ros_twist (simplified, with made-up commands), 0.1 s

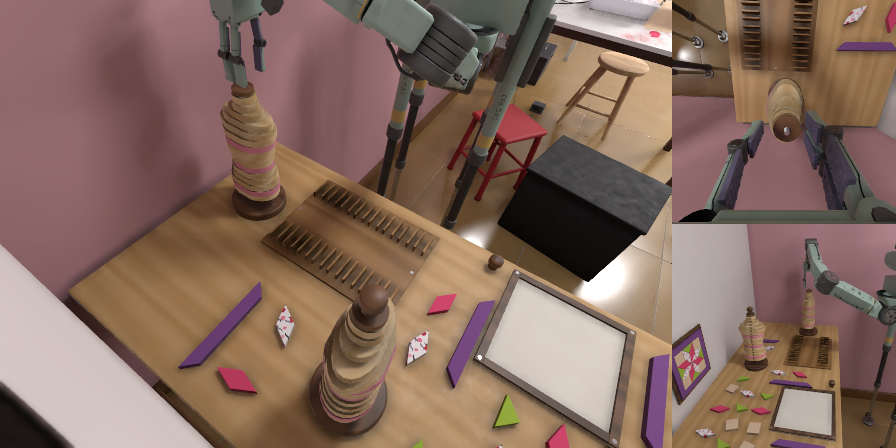R 605 -335 357, 0 0 -100, 99 -15 0, 52. Base. Camera 1150 76 695, -61 -23 -76, -42 91 6

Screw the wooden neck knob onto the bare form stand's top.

twist: {linear: {x: -0.022, y: 0.190, z: -0.036}, angular: {x: 0.00, y: 0.00, z: 0.51}}
gripper: {position: 0.052}
cmd_vel: {linear: {x: 0.000, y: 0.000}, angular: {z: 0.00}}
